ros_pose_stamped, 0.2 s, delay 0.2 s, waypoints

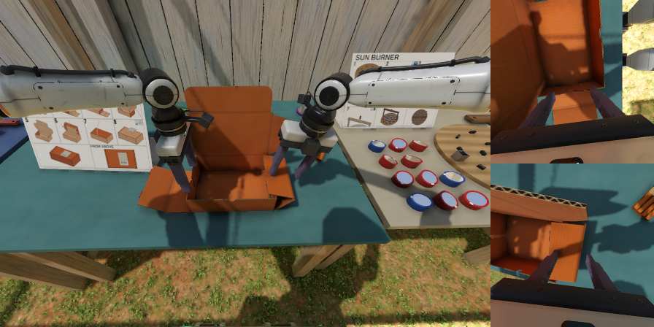R 490 -122 84, 0 21 -98, 2 -98 -21, 70. L 480 164 87, -2 0 -100, -100 -3 2, 87. Base. Head 0 48. Camera 146 -1 506, 67 0 -74, 0 -100 0
right_pose: {position: {x: 0.4900, y: -0.1217, z: 0.0845}, orientation: {x: -0.994, y: -0.009, z: -0.002, w: 0.106}}
right_gripper: {position: 0.0698}
left_pose: {position: {x: 0.4801, y: 0.1642, z: 0.0872}, orientation: {x: 0.716, y: -0.698, z: -0.005, w: 0.007}}
left_gripper: {position: 0.0872}
base: {forward: 0.0000, left: 0.0000, turn_left: 0.000}
head: {pan: -0.001, tilt: 0.838}

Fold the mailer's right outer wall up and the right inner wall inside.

right_pose: {position: {x: 0.4905, y: -0.1253, z: 0.0816}, orientation: {x: -0.994, y: -0.007, z: -0.001, w: 0.105}}
right_gripper: {position: 0.0696}
left_pose: {position: {x: 0.4787, y: 0.1647, z: 0.0740}, orientation: {x: 0.715, y: -0.699, z: -0.013, w: 0.014}}
left_gripper: {position: 0.0880}
head: {pan: -0.018, tilt: 0.820}
